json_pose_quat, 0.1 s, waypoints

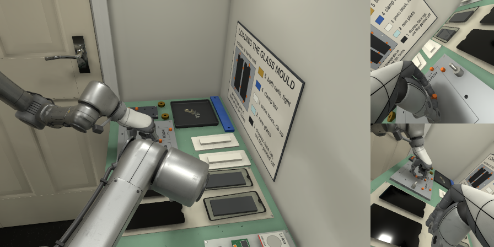R 638 -59 92, 2 12 -99, 17 98 13, 0, tips 22 47 87, 19 51 134, 7 47 80, -11 44 72. L 570 211 13, 8 15 -99, -99 10 -6, 0, tips 18 -39 122, 19 -63 124, 7 -47 77, -11 -44 68. Base. Camera 581 -498 611, 14 80 -58, 99 -15 2
{"right": {"position": [0.638, -0.059, 0.092], "rotation": [0.004, 0.087, 0.994, 0.063], "gripper": 0.000, "thumb": [0.022, 0.047, 0.087], "index": [0.019, 0.051, 0.134], "middle": [0.007, 0.047, 0.080], "ring": [-0.011, 0.044, 0.072]}, "left": {"position": [0.570, 0.211, 0.013], "rotation": [0.080, -0.670, 0.737, 0.030], "gripper": 0.000, "thumb": [0.018, -0.039, 0.122], "index": [0.019, -0.063, 0.124], "middle": [0.007, -0.047, 0.077], "ring": [-0.011, -0.044, 0.068]}, "base": [0.000, 0.000, 0.000]}

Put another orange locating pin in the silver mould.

{"right": {"position": [0.639, -0.058, 0.093], "rotation": [0.006, 0.086, 0.994, 0.062], "thumb": [0.023, 0.048, 0.087], "index": [0.019, 0.052, 0.135], "ring": [-0.011, 0.043, 0.072]}, "left": {"position": [0.558, 0.223, 0.012], "rotation": [-0.005, -0.684, 0.728, -0.044], "index": [0.019, -0.061, 0.122], "middle": [0.007, -0.047, 0.078]}}
